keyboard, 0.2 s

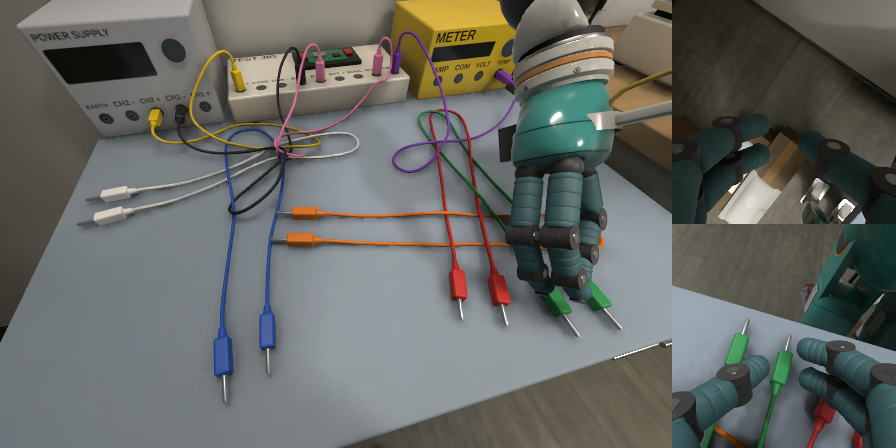R 194 202 103, 11 66 -74, -86 -31 -41, 19, tips 0 -19 145, 12 17 146, -12 17 146. L -496 -4 149, -33 94 5, 66 20 72, 18, tips 0 18 146, 12 -18 147, -12 -17 147. Base. Head -15 52. Camera 235, 0 79 61, 100 0 0

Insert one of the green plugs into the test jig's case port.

R> f5 x1 L> x1
